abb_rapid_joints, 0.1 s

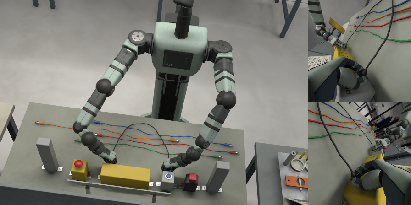R joints 81 24 -3 24 -67 -40 -68, 586 -278 53, 24 1 -97, -6 100 0, 9, tips 19 30 104, 22 52 106, 7 51 106, -9 36 46. L joints 93 8 35 60 -5 -29 -104, 586 23 48, 22 -2 -97, 8 100 -1, 8, tips 16 -30 104, 21 -50 106, 7 -51 105, -8 -36 47. Torso joints 825. Base. Camera 1435 -82 1740, -60 -1 -80, -10 99 7
T_ROB_R: MoveAbsJ [80.6,24.0,-2.6,23.8,-67.2,-40.3,-68.0], vmax, fine, tool0;
T_ROB_R: g_MoveTo 8.6;
T_ROB_R: Set_thumb [19.5,30.4,103.7];
T_ROB_R: Set_index [21.9,52.5,106.0];
T_ROB_R: Set_middle [6.9,50.7,105.8];
T_ROB_R: Set_ring [-8.8,35.9,46.5];
T_ROB_L: MoveAbsJ [92.8,8.4,34.8,60.4,-4.6,-29.3,-104.0], vmax, fine, tool0;
T_ROB_L: g_MoveTo 8.1;
T_ROB_L: Set_thumb [15.6,-29.8,103.7];
T_ROB_L: Set_index [21.2,-50.2,105.9];
T_ROB_L: Set_middle [7.1,-50.9,105.0];
T_ROB_L: Set_ring [-8.2,-35.9,46.8];
Set_torso [825.1];
Set_base [0.0,0.0,0.0];

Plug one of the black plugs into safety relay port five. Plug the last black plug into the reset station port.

T_ROB_R: MoveAbsJ [81.1,23.6,-6.5,24.5,-69.3,-37.2,-66.3], vmax, fine, tool0;
T_ROB_R: g_MoveTo 0.0;
T_ROB_R: Set_thumb [19.4,50.9,94.2];
T_ROB_R: Set_index [18.8,41.5,102.0];
T_ROB_R: Set_middle [4.1,39.2,100.3];
T_ROB_R: Set_ring [-8.8,36.0,46.4];
T_ROB_L: MoveAbsJ [93.8,8.8,34.7,62.3,-4.5,-27.5,-103.8], vmax, fine, tool0;
T_ROB_L: g_MoveTo 0.0;
T_ROB_L: Set_thumb [12.4,-47.3,97.2];
T_ROB_L: Set_index [18.0,-37.6,101.3];
T_ROB_L: Set_middle [5.0,-40.3,100.4];
T_ROB_L: Set_ring [-8.2,-36.4,46.9];
